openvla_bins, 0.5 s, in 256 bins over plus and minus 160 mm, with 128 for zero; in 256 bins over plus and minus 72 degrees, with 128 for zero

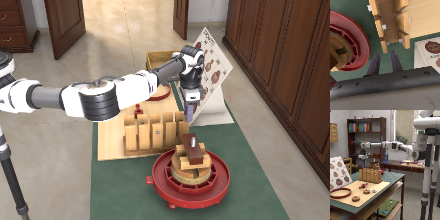R 82 18 1225, 0 83 56, -15 -55 82, 28. Base. Camera 858, 2 -83 -56

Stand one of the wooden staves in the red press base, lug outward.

130 149 144 129 127 128 64 128 128 128
